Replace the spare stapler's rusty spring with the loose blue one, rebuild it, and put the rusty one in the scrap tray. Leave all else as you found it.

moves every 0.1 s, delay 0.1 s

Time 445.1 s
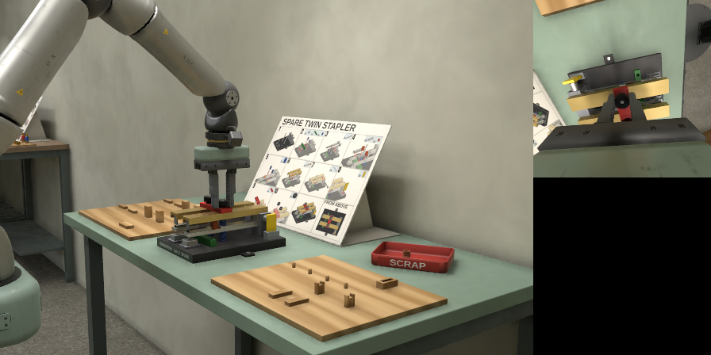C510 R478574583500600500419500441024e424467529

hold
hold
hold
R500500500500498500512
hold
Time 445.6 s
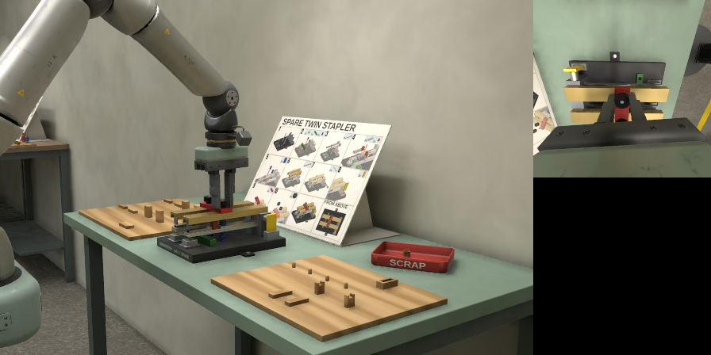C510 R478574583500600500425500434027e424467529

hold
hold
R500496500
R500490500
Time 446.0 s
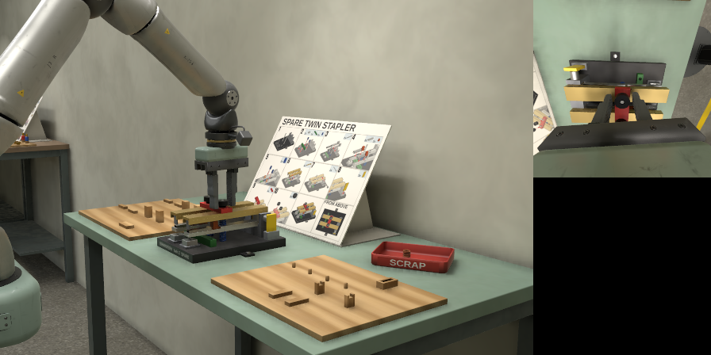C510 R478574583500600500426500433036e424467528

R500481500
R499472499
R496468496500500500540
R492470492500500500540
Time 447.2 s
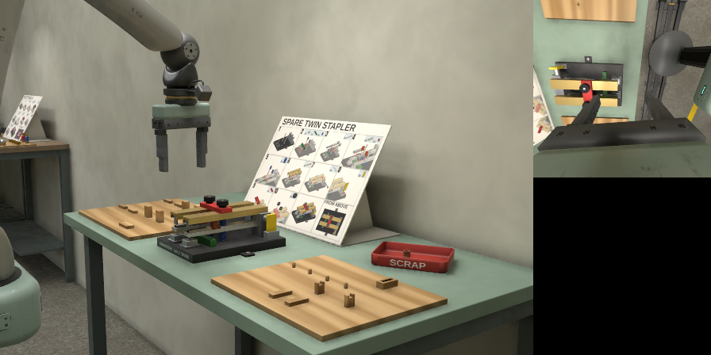C510 R458551563500600500426500433080e400452506

R491497491
R496499496
hold
hold
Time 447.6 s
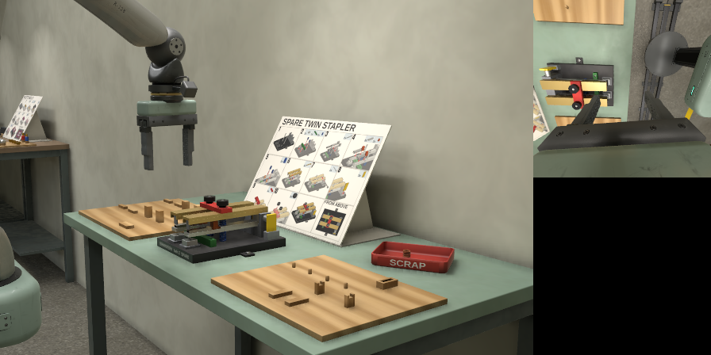C510 R453549558500600500426500433080e395450502

hold
hold
hold
hold
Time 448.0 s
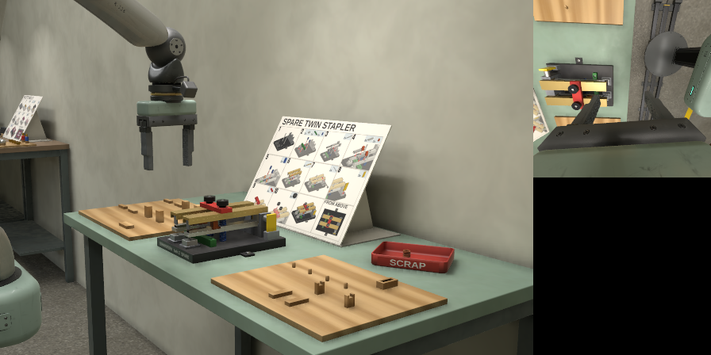C510 R453549558500600500426500433080e395450502

hold
hold
hold
hold
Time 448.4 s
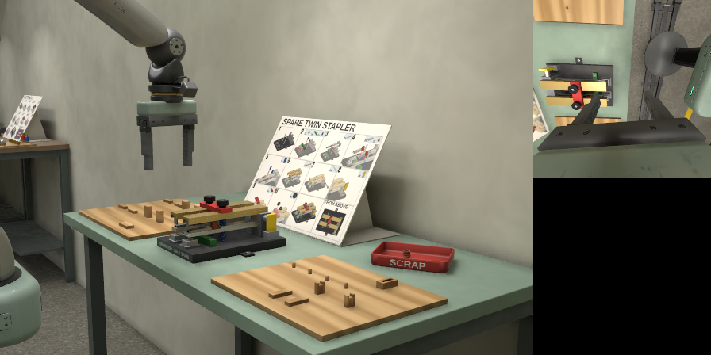C510 R453549558500600500426500433080e395450502

done
